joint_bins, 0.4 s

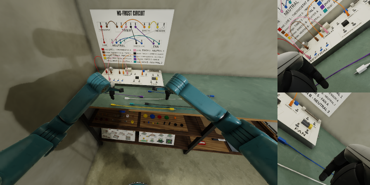R joints 62 22 -55 97 17 -96 64, 589 -133 117, 10 -3 -99, 96 -26 11, 13, tips 15 27 124, 16 67 125, 6 44 74. L joints 47 27 -34 109 14 -97 48, 560 212 117, 9 2 -100, -97 -23 -9, 14, tips 15 -27 124, 16 -67 126, 6 -44 75. Torso joints 322. Base. Camera 147 8 525, 74 7 -66, 10 -100 0

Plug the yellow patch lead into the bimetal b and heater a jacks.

138 126 105 118 121 112 97 34 128 128 128 128 128 128 128 128 128 145 122 96 107 106 117 104 34 128 128 128 128 128 128 128 128 128 128 128 128 128
